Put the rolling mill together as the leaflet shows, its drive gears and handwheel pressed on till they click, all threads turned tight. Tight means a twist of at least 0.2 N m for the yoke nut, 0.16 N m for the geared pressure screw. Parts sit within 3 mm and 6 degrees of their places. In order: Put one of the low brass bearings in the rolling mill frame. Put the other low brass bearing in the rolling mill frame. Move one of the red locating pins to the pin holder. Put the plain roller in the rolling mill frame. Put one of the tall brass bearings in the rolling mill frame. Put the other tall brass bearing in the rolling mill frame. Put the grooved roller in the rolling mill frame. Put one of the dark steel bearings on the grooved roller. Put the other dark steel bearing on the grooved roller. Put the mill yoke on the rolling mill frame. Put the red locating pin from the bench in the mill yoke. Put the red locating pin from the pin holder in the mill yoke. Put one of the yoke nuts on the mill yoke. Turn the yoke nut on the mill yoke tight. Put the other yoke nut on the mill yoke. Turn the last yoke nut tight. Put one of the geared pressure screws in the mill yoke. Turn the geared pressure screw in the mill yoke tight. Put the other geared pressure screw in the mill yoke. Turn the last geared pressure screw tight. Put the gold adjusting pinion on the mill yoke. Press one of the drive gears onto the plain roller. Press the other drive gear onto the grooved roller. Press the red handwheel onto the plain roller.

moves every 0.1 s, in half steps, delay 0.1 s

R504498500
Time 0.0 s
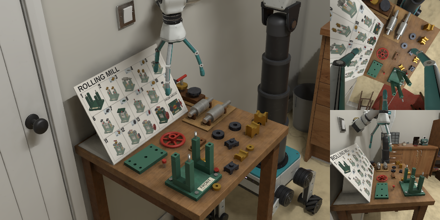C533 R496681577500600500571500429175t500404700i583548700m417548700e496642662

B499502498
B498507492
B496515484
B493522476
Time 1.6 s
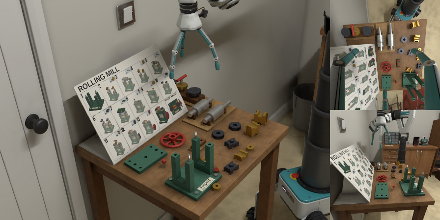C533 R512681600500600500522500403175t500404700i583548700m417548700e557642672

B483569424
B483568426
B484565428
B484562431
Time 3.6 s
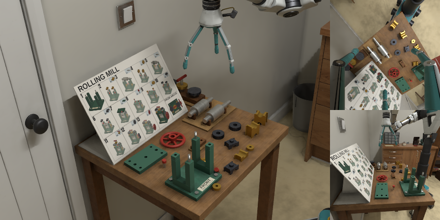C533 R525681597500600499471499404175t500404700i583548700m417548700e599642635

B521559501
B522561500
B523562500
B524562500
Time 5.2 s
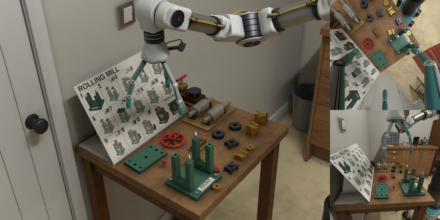C533 R483681542500600500471500404175t500404700i583548700m417548700e559642583

hold
hold
hold
hold
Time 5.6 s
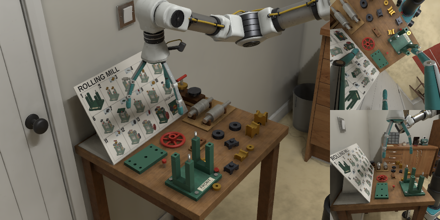C533 R483681542500600500471500404175t500404700i583548700m417548700e558642582

hold
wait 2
R500498498500502504500
R498500496499506514500e514502525
R496500494496512524500e527502546
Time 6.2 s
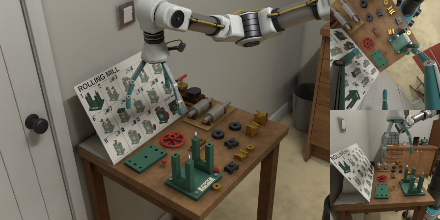C533 R483681541498600499470499405175t500404700i583548700m417548700e559642583

R501500490492516534500e542504567
R509500481485518539500e555504582
R524500466477518543500e566502593
R543498453471516540500e576500597
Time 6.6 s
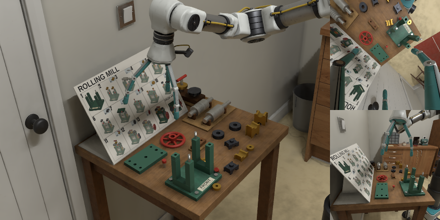C533 R482681539478597495463487408175t500404700i583548700m417548700e566643594

R562498442468512534500e580498594
R574498437466508526500e576494583
R574498441469504518500e567494569
R563496452473502510500e553494552
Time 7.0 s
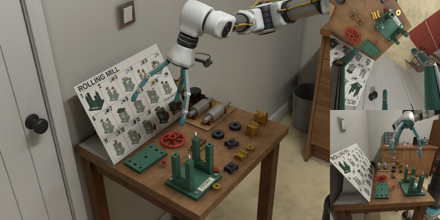C533 R490680530462590481461466414175t500404700i583548700m417548700e577642607

R542496467e534496532
hold
hold
hold
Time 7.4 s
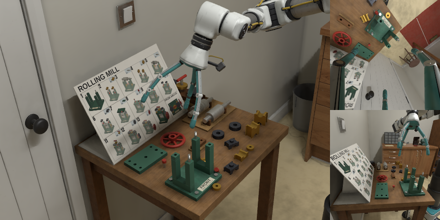C533 R495680525460588475462459417175t500404700i583548700m417548700e581642610

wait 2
R502498498
hold
R502498496500500502500
R504496494
hold
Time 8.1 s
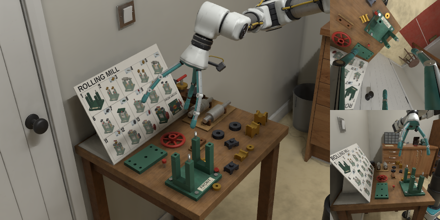C533 R495680525459588474462458417175t500404700i583548700m417548700e581642610

hold
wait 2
R500498498
R494498502498504502500e505496508
R483496509495510508500e513492515
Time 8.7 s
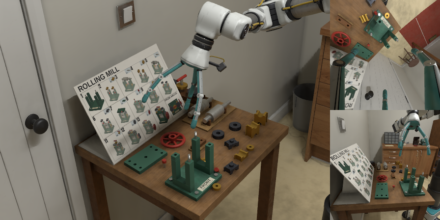C533 R495680525459588474462458417175t500404700i583548700m417548700e581642610

R471494520491518515500e522486526
R458490531486526523500e534482536
R451486539480532529500e545478545
R449480547474534534500e557472552
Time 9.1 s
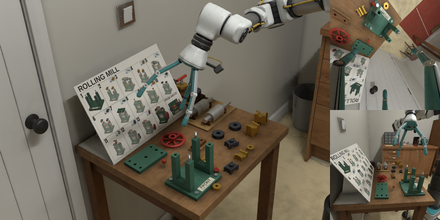C533 R489679530447581475457449426175t500404700i583548700m417548700e585640615

R455474549469532540500e566468557
R467468548463526542500e578464561
R487466541461516541500e586460562
R512468531457506537500e594454563
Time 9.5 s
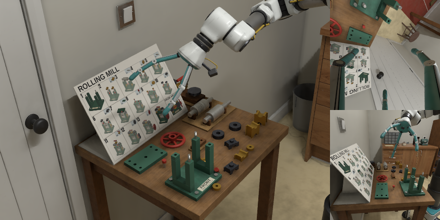C533 R481673537428563472459428444175t500404700i583548700m417548700e595634623

R543476517458496529500e600454559
R572488503457486519500e603454553
R599504491459476509500e605456547
R621518482464470500500e602456539
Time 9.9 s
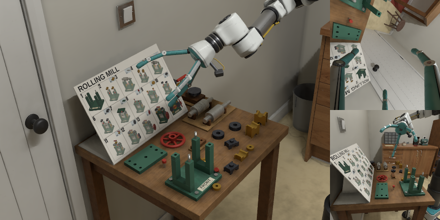C533 R488669539422545457472413460175t500404700i583548700m417548700e610627632

R636530479469468490500e598458533
R642540478473468484500e592460528
R638542479477470478500
R623544482484472477500
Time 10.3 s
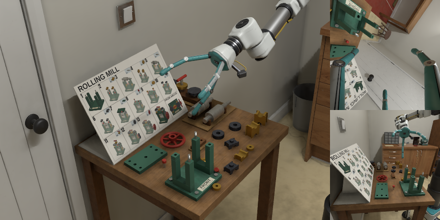C533 R507673535431541440473409470175t500404700i583548700m417548700e621622636

R601536487489476479500
R573524491493484483500
R543514493
hold
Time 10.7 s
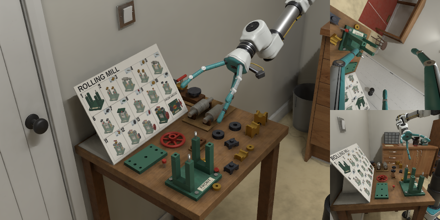C533 R524679533443544430466410472175t500404700i583548700m417548700e630618638

hold
R504498496500498500500
hold
hold
hold
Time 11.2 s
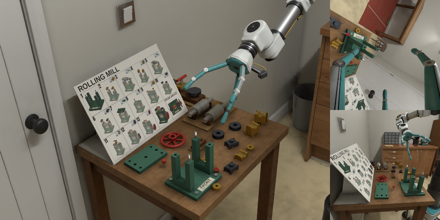C533 R525680533444544430466410472175t500404700i583548700m417548700e630617638

R500494496
R501484492498496502500
R503466484496490504500e506498500
R508446476496482506500e504490502
R516428469496474506500e498482502
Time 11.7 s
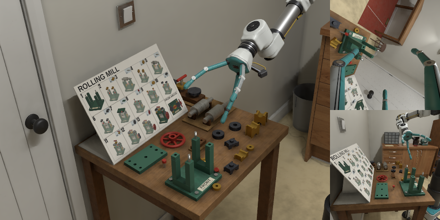C533 R525677531446542427468410472175t500404700i583548700m417548700e630617638

R526414466498464506500e496472504
R541408465502456504500e492466503
R556410472510450503500e496456506
R569420485518448497500e494456504
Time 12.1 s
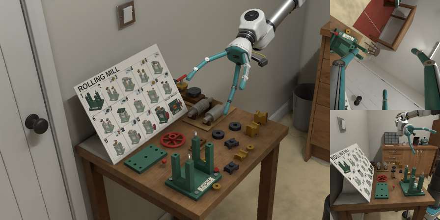C533 R530664526459540418476408468175t500404700i583548700m417548700e628612638

R578434505531448492500
R582452532543452487500
R580468562555458482500
R572480591568468479500
